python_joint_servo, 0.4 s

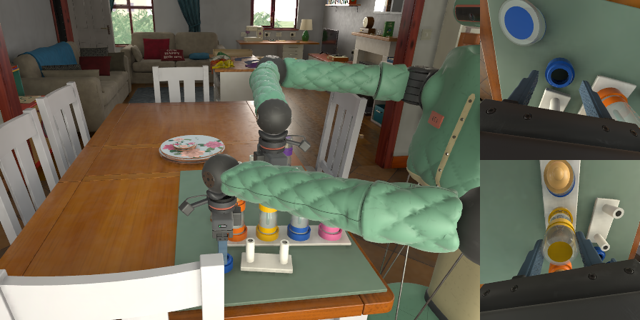R joints 94 22 -94 102 -87 87 -104, 721 75 938, 0 0 -100, -6 100 0, 51. L joints 89 38 -97 90 -91 82 46, 866 176 843, 0 0 -100, -11 -99 0, 69. Torso joints 590. Base. Camera 958 870 1393, -17 -90 -40, -98 19 1
right.servo_j([1.649, 0.383, -1.636, 1.782, -1.520, 1.520, -1.811])
right.gripper.move(0.051)
left.servo_j([1.554, 0.657, -1.694, 1.567, -1.595, 1.429, 0.802])
left.gripper.move(0.069)
torso.move(0.590)
base.move(0.000, 0.000, 0.000)

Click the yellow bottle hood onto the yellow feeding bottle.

right.servo_j([1.631, 0.381, -1.647, 1.779, -1.539, 1.507, -1.811])
right.gripper.move(0.041)
left.servo_j([1.553, 0.655, -1.694, 1.563, -1.594, 1.429, 0.800])
